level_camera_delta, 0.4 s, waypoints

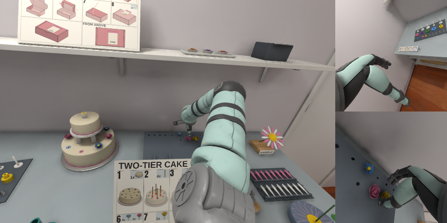R 176 515 697, 20 98 -4, 18 0 98, 47, tips 12 10 104, 21 69 106, 6 69 105. L -487 109 -273, 0 100 0, 91 0 -41, 81, tips 13 10 103, 18 -89 104, 3 -90 105. Base. Head -66 27. Camera 615, 4 48 88, 100 -8 0

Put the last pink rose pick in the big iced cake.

R498545499t500500500i500500500m500500500 L500500500 B500500500 E501500
